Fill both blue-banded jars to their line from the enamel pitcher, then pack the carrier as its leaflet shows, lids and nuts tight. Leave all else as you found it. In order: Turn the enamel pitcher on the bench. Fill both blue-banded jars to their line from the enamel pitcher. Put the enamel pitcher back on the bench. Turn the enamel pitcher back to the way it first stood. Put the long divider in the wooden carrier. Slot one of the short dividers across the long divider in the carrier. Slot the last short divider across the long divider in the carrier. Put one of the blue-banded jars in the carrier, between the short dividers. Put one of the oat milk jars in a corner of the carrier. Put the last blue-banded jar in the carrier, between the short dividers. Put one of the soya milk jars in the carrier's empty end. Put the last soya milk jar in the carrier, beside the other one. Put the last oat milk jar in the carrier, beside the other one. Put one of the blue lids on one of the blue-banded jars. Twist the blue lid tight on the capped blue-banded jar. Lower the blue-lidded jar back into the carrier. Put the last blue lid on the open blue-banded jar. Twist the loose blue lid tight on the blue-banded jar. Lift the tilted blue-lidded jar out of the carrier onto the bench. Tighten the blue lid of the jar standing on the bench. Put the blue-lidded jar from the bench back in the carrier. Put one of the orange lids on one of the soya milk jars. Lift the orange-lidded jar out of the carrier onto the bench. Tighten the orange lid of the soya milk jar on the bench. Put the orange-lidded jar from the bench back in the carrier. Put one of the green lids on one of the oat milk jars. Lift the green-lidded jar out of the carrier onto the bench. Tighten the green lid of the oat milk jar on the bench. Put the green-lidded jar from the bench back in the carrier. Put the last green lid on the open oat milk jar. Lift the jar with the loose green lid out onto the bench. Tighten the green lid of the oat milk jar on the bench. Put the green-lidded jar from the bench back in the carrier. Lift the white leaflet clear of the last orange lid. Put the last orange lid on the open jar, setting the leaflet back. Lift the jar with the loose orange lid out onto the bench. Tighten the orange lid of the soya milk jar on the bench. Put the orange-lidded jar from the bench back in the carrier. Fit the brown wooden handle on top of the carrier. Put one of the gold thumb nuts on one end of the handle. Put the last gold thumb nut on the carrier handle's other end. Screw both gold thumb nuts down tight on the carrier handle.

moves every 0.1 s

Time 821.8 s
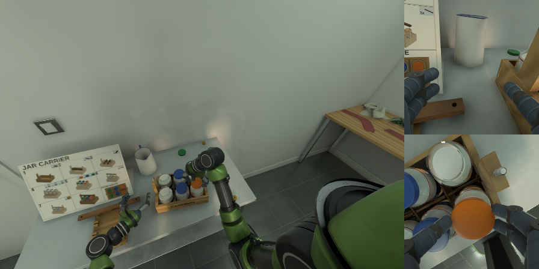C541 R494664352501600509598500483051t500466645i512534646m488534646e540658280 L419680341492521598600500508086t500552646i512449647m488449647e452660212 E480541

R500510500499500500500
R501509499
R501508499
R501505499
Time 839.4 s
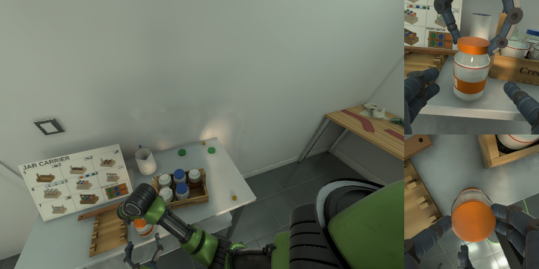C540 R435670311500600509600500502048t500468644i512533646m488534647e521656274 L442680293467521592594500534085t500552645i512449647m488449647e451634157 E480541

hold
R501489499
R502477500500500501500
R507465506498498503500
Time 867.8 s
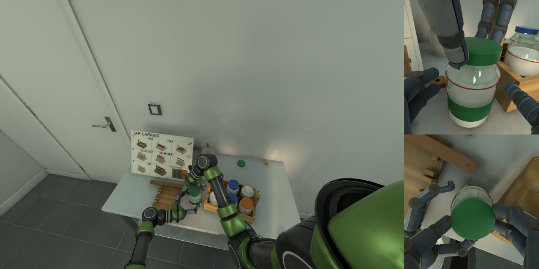C541 R490687353500600502593499536048t500468645i512533646m488533646e539658282 L488701350563520575577500436084t500551645i512450647m488450647e444659239 E480541

Lm500512500
Lt500488500i500512500m500512500
Lt500501500i500507500m500501500
Lt500487498i500509499m500510499
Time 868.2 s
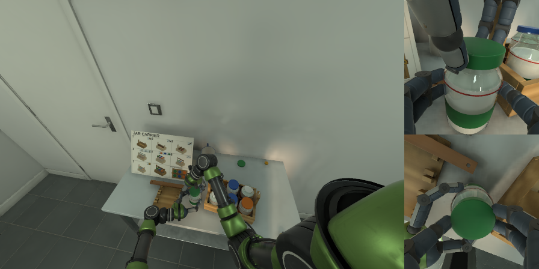C541 R490687353500600502593499536048t500468645i512533646m488533646e539658282 L489701351563521575577500436067t500543646i512459647m488458647e444659240 E480541

Lt500472494i500519497m500521497
Rt500533488i500470490 Lt500461488i500528494m500529494
Lt500463489
Lt500463489i500530493m500531493
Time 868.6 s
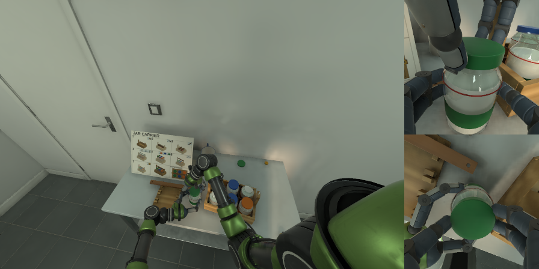C541 R490687353500600502593499536048t500467645i512533646m488533646e539658282 L489701351563521575577500436064t500540645i512460647m488459646e444659240 E480541

R500499499500502500500
R500500499500512500500
R500500499500524500500
R500500499500533501500
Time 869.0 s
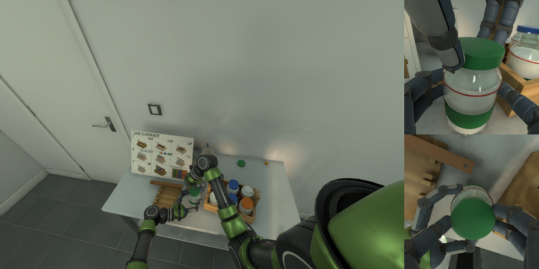C541 R490688353501600502597499525048t500467645i512533646m488533646e540658281 L489701351563521575576500436064t500540645i512460647m488459646e444659240 E480541

R500500499500537501500
R501500499500538501500
R501500499500538500500
R501500499501538500500
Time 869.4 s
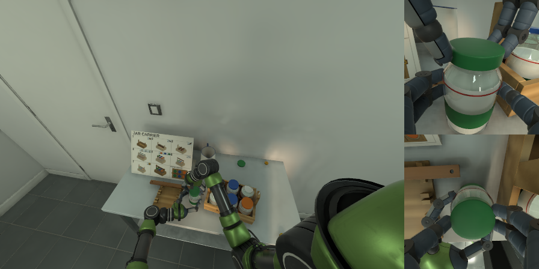C541 R490688353501600501598500482048t500467645i512533646m488533646e542659275 L489701351563521575576500435064t500540645i512460647m488459646e444659240 E480541

R500500499501538500500
R500500499501539500500
R500500499500537500500
R500500499500527501500
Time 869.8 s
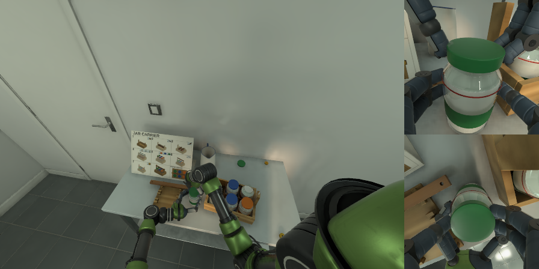C541 R490688353502600501582499442047t500467645i512530645m488534646e543660271 L489701351564521574575500434064t500540644i512459647m488459647e444659241 E480541

Ri500475492m500470491
L501500501500498500500
R499501498501503500500
hold
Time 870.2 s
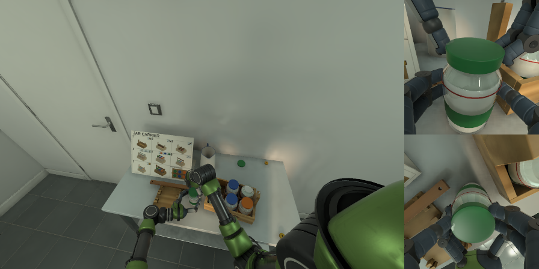C541 R490688353501600501575500434047t500467645i512529645m488534646e543660270 L489701351565520573575500434064t500540644i512459647m488459647e444659241 E480541

L501500501
R499502498t500526492i500482495m500476494
Rt500509498i500494499m500492499
Rt500499500i500501500m500501500
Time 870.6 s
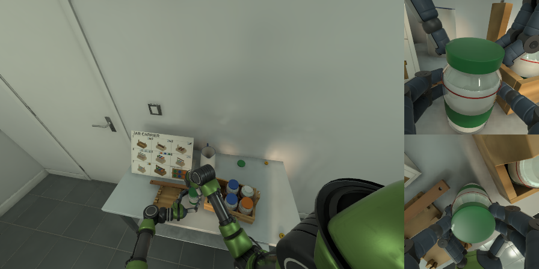C541 R490688354501600502575500434048t500467645i512530645m488535646e543660270 L489701351565520573575500434064t500540644i512459647m488459647e444659241 E480541

Rt500498500i500502500m500502500
Rt500497500i500502500m500503500
R500500498t500497500i500503500m500504500
Rt500496500i500505501m500502500
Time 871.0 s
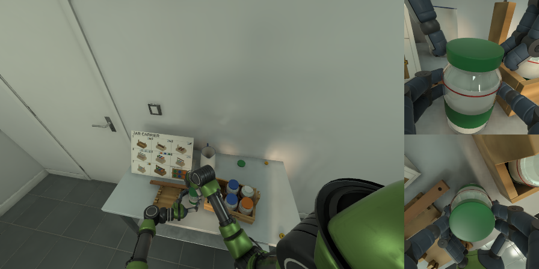C541 R490688353501600501574500433056t500463645i512534645m488538646e544660269 L489701351563521575576500435064t500540644i512459647m488459647e444659240 E480541

Ri500506501
R500499499500496500500t500498501i500504501
R500499498499477500500
R500499498500459500500t500504501i500496501m500496501
